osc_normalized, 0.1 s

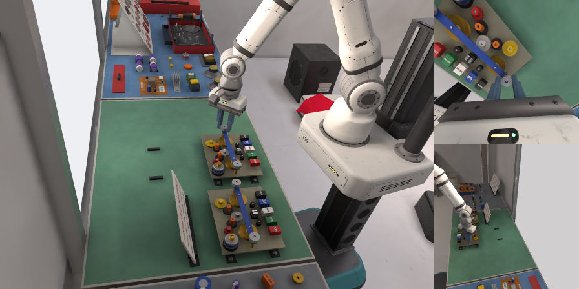R 425 -151 68, -1 0 -100, 65 -76 -1, 23. Base. Camera 852 659 730, -35 -69 -63, -92 37 10

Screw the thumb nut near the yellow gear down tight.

[0.000, 0.000, 0.000, 0.004, 0.004, -0.330, 1.00, 0.000, 0.000, 0.000]
